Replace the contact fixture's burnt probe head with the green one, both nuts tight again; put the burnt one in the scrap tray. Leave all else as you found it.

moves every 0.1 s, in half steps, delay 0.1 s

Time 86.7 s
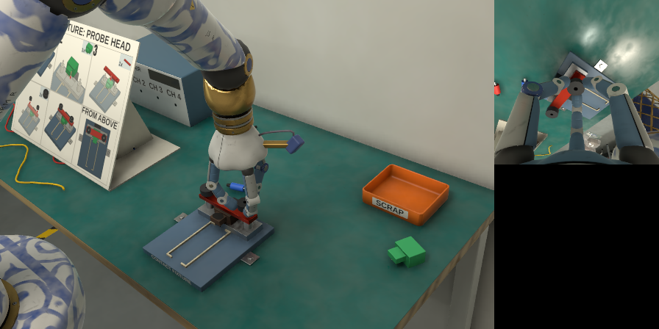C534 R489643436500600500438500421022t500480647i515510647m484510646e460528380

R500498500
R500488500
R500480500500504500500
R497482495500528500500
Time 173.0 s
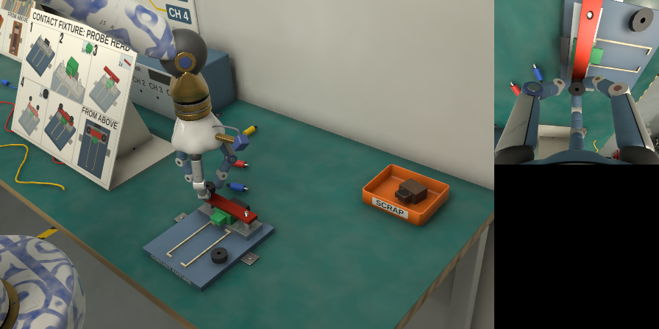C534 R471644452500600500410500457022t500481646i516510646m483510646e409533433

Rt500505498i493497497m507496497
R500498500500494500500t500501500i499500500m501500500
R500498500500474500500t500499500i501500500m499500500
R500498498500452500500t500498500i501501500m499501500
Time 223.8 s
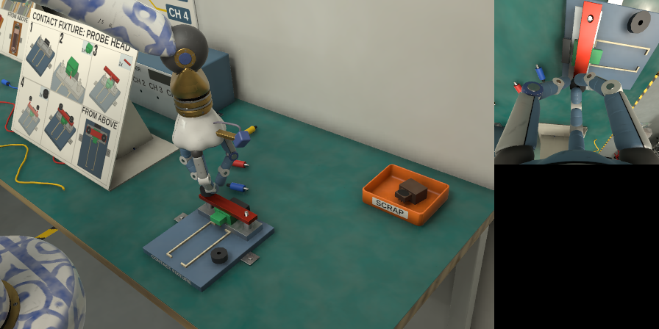C534 R472642452500600500410500457026t500475647i520506646m485508645e406534434

R491494494498482502500i504507500m491506501e494496499
R493498495498446502500i500502500m499501500
R496500497498408502500
R500500500500390502500m503498500
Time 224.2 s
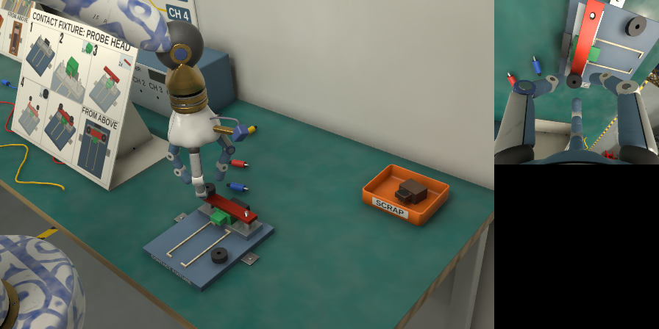C534 R470641451500600499425499433045t500470647i526515647m472516647e407531432

R500500500500390500500m502499500
R500500500500388500500
R500500500500388500500
R500500500502388500500
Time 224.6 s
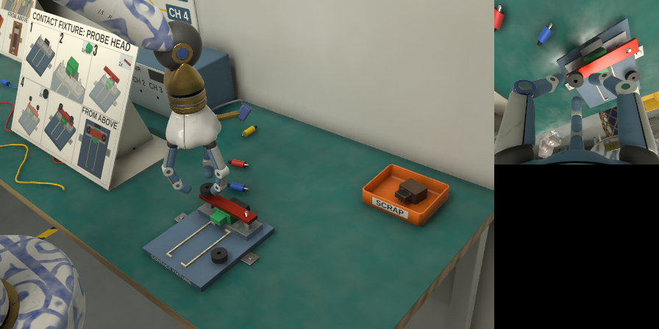C534 R470641451501600498498498400043t500470647i526515647m474515647e413526426

R500498498502388502500
R500498498500390502500
R500500500500390500500
R500500500500390500500
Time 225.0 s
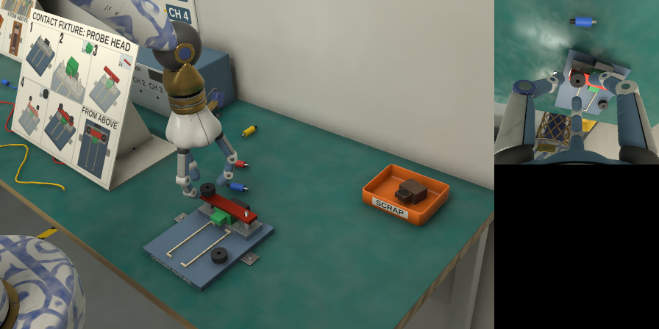C534 R470641451501600499573499432043t500470647i526515647m474515647e419523421

R500500500500388500500
R500500500502388502500
R500500500502390502500
R500500498500390500500
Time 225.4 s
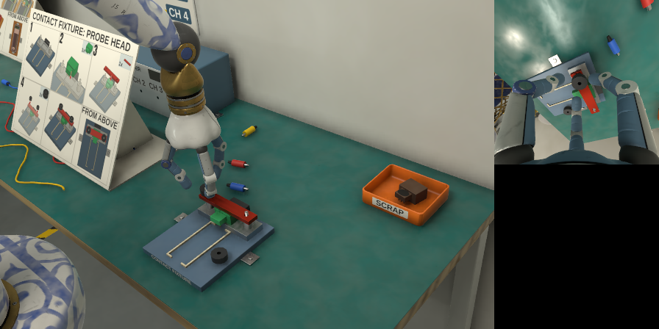C534 R470641451501600501600499508043t500470647i526515647m474515647e426520415

R500500500500390500500
R500500500500388500500
R502500500502390500500e524498482
R500500500502388502500
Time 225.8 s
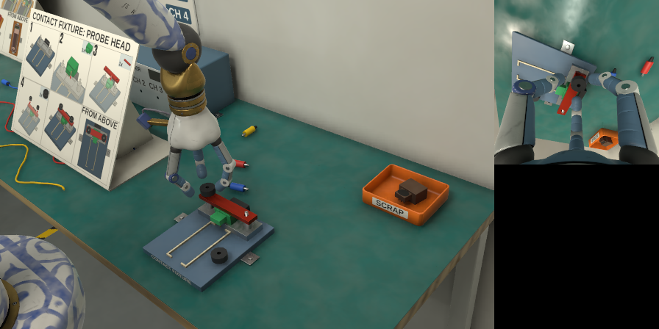C534 R470641451501600501561498579043t500470647i526515647m474515647e431520410

R500498500500388502500
R500500500500388500500
R500500500500390500500
R500500500500390500500
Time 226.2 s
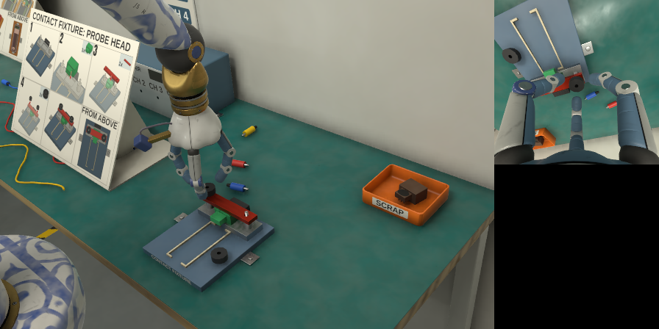C534 R470641451499600501483499598043t500470647i526515647m474515647e437520406

R500500500502388500500
R500500500502388500500
R500500498500388500500
R500500500500388500500
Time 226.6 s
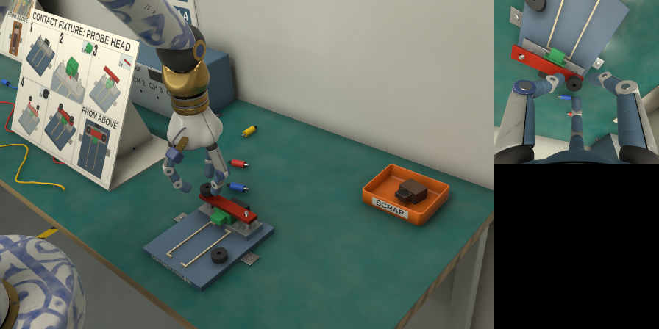C534 R470641451499600500416499554043t500470647i526515647m474515647e443521402

R500500500500388500500
R500500500500390500500
R500500500502390500500
R500498500502388500500
